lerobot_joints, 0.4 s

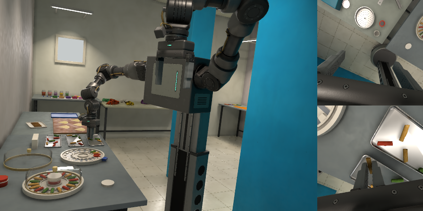R joints 67 84 -108 117 -54 -19 -90, 277 -514 60, 0 0 -100, 44 -90 0, 10. L joints 148 39 -139 97 -81 40 132, 488 403 486, 0 0 -100, 0 -100 0, 110. Torso joints 852. Base. Camera 1010 930 509, -67 -74 -13, -75 66 9
{"right_j1.pos": 67.3, "right_j2.pos": 84.3, "right_j3.pos": -107.9, "right_j4.pos": 116.7, "right_j5.pos": -53.5, "right_j6.pos": -19.0, "right_j7.pos": -89.8, "right_grip.pos": 10, "left_j1.pos": 147.7, "left_j2.pos": 39.4, "left_j3.pos": -138.6, "left_j4.pos": 97.0, "left_j5.pos": -80.7, "left_j6.pos": 40.0, "left_j7.pos": 132.0, "left_grip.pos": 100, "t1.pos": 851.5, "forward.pos": 0.0, "left.pos": 0.0, "turn_left.pos": 0.0}

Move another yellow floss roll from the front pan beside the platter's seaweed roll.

{"right_j1.pos": 72.5, "right_j2.pos": 68.8, "right_j3.pos": -110.8, "right_j4.pos": 121.3, "right_j5.pos": -60.1, "right_j6.pos": -24.0, "right_j7.pos": -75.9, "right_grip.pos": 9, "left_j1.pos": 147.9, "left_j2.pos": 39.4, "left_j3.pos": -138.6, "left_j4.pos": 96.9, "left_j5.pos": -80.8, "left_j6.pos": 40.1, "left_j7.pos": 132.0, "left_grip.pos": 100, "t1.pos": 850.7, "forward.pos": 0.0, "left.pos": 0.0, "turn_left.pos": 0.0}
